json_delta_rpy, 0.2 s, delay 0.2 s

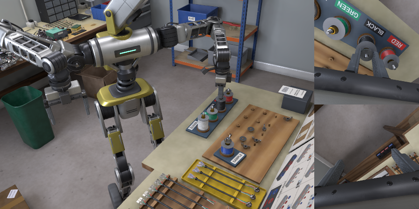R 352 -305 291, 0 0 -100, 0 100 0, 110. L 252 400 106, 0 1 -100, -76 65 0, 27. Base. Camera 1229 -305 868, -77 29 -56, 39 92 -7

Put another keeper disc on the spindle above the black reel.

{"left": {"position": {"x": 0.1, "y": 1.9, "z": -0.2}, "grip": 0.00}}
